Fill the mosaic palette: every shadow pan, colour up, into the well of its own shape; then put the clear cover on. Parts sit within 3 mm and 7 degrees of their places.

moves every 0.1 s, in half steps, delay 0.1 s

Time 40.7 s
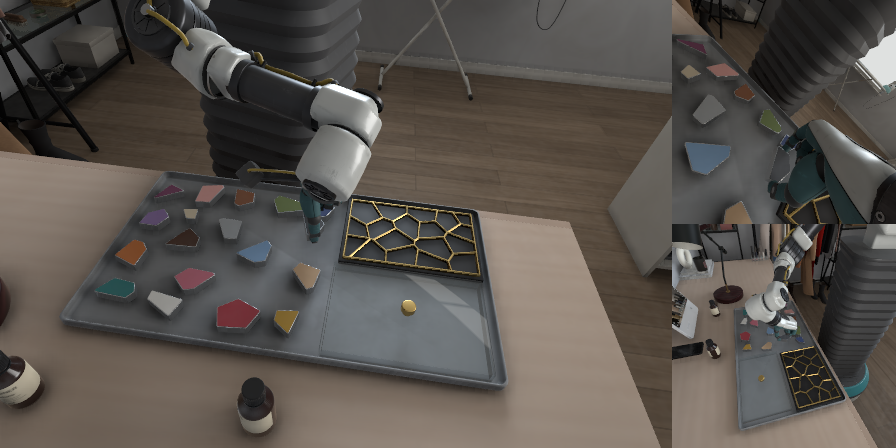C544 R498620378500600500497500600030t515516624i515576625m506545563r490541557l478542551e447553405

R562480524500562500500
R564488524500566500500
R567492523500568500500
R566498525500570498500
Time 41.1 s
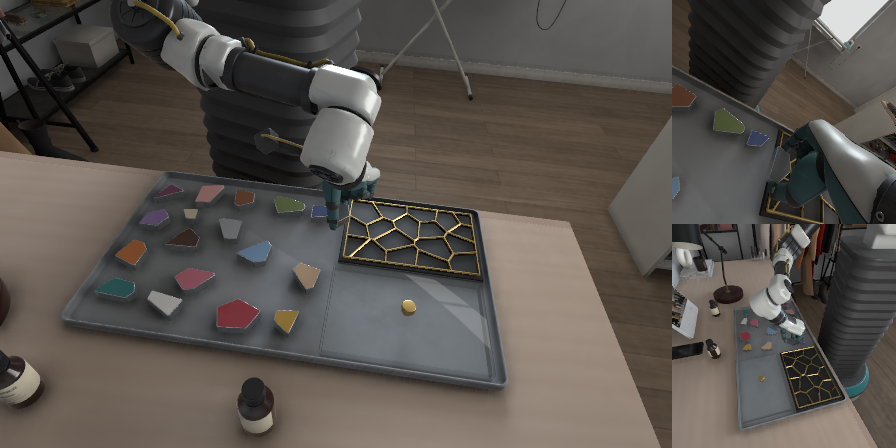C544 R510617382499600500537500593030t515516624i515576625m506545563r490543556l478542551e443551404

R566498525499570498500
R566498525499568498500
R566498525498568500500
R566498525500568500500
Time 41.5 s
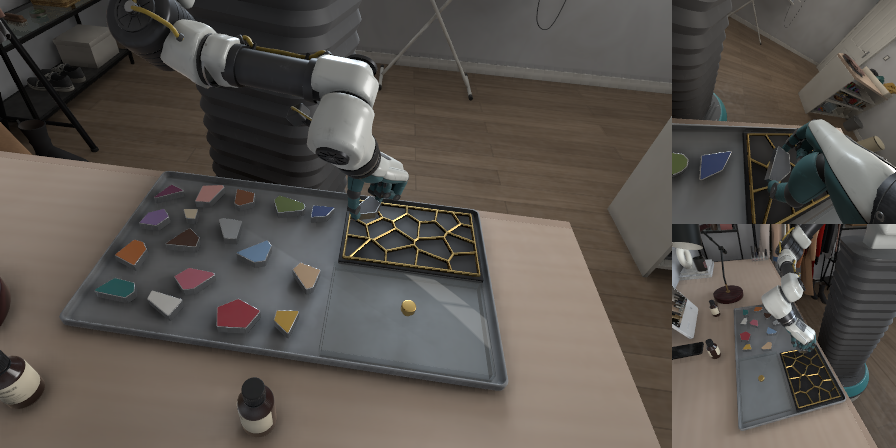C544 R522617386500600500575500566030t515516624i515576625m506545563r490543556l478542551e440553408

R566498525500570500500
R568498525499570498500
R568498525498570500500
R563500522498564500500
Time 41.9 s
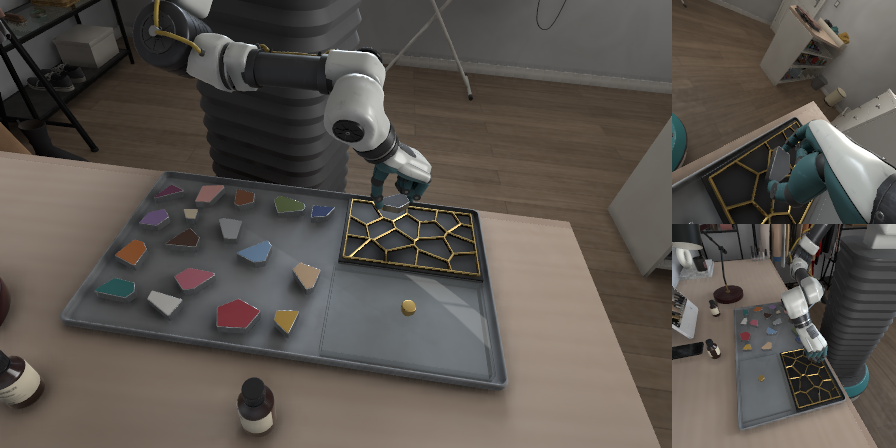C544 R535617391500600500597500525030t515516624i515576625m506545563r490543556l478542551e442562419

R557504520500558500500
R547510518498550500500
R537516515498540501500
R526518511498528501500
